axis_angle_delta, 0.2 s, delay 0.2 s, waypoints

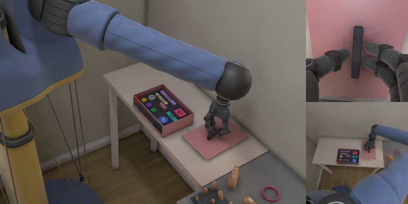R 651 -497 43, -1 0 -100, 8 100 0, 25, tips 0 -25 176, 15 23 178, -15 23 178. Camera -453 -1245 1325, 51 56 -65, 76 -65 4

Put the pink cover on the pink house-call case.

position: 0.0 -0.1 0.1; rotation: -0.30 0.03 0.95 0.7; gripper: 2.4; thumb: 0.0 0.0 0.0; index: 0.0 0.0 0.0; middle: 0.0 0.0 0.0
